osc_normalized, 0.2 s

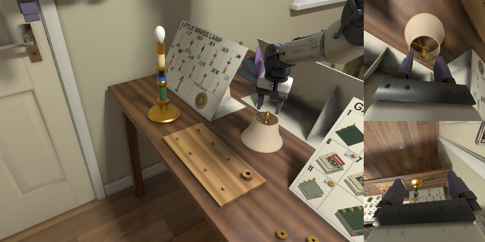R 633 -225 408, 0 0 -100, 0 -100 0, 94. L 62 240 141, 0 0 -100, 50 -87 0, 48. Base. Camera 688 705 615, -43 -68 -59, -85 53 0

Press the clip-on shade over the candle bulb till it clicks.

[0.000, 0.000, 0.000, 0.000, 0.000, 0.000, -1.00, 0.000, 0.000, 0.000, 0.000, 0.000, 0.000, -0.01, 0.000, 0.000, 0.000]
